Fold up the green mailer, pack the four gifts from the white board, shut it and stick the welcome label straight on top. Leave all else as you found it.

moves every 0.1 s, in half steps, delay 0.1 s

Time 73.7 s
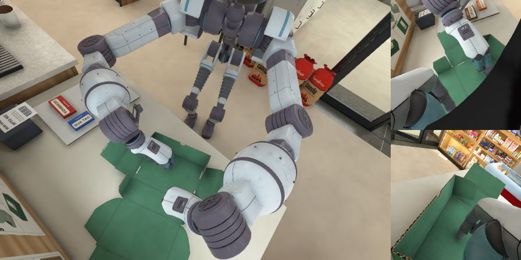C558 R495678317500600499593500463042t523515653i521601654m509554593e420647420 L521653272531595499589471466013t521466653i523418655m509446593e601622334

L499530494e506508499
L497532495e507508500
Ri500510500 L499530494
L500522496
hold
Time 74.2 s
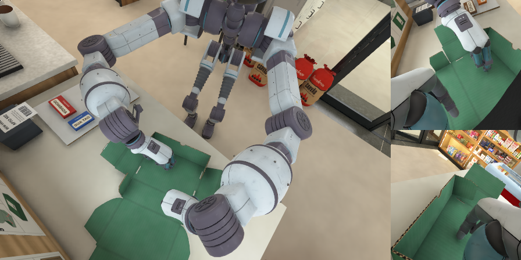C558 R495678317500600499593500464042t523515653i521601654m509554593e420647420 L521659272531595499589471466013t521466653i523418655m509446593e602625334

hold
hold
Rt502500501
hold
Ri500509501 L501506495
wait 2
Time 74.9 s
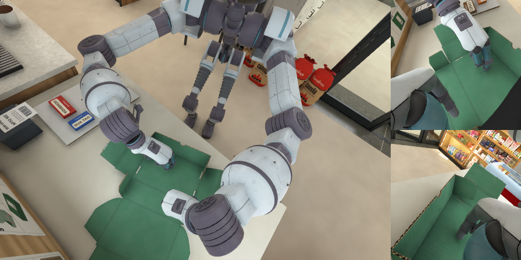C558 R495678317499600500593501464042t523515654i521601654m509554593e420647420 L521659272531595499589471466013t521466653i523418655m509446593e602625334

hold
Rt502500500 L508530493t500497500i500505500
L516552492t500496500i501506500
L519558493t500496500i501507499
Ri500509500 L510544494t500496500i501507499
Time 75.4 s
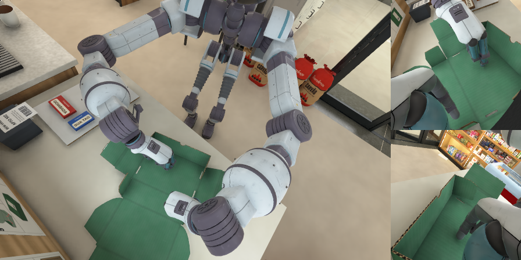C558 R495678317500600499593500464042t524515654i522600655m509554593e420647420 L524666271531595499589471466007t522462653i524424655m509446593e606630334

L504528495t500496500i500505500
Rt502500499 L502516496
Lt500496500i501504500
Lt500496500i501505500
L499506494t500496500i501505500
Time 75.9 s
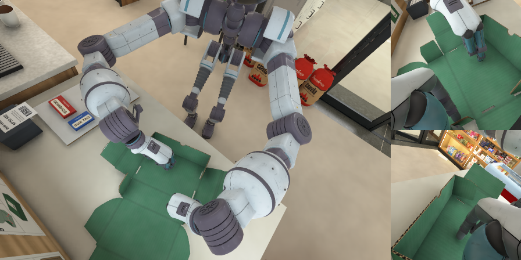C558 R495678317500600499593500463042t525515653i521601655m509554593e420647420 L525669272531595499589471466000t522457653i525431655m509446593e607632334

Rt500500501 Lt499496500i500504500
Lt500497499i500504499
Lt501489496i502512495m500500497
Rt499500500 Lt502481493i504520491m500501496
Lt502478492i504522490
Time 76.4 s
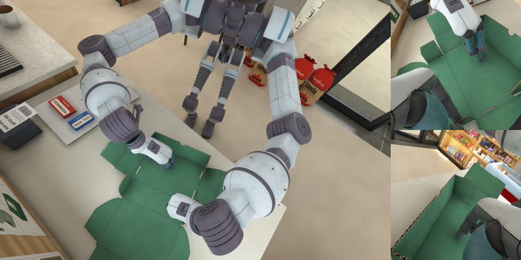C558 R495678317500600500593500463042t525515654i521601655m509554593e420647420 L524669271531595499589471466000t522454652i526434655m509446590e607632334

Li504522490m500500496
Rt499499500 Li502522490m500500496
L501504497500502500500m500500496
L503502505489504504500m500500496
L506498515477508509500
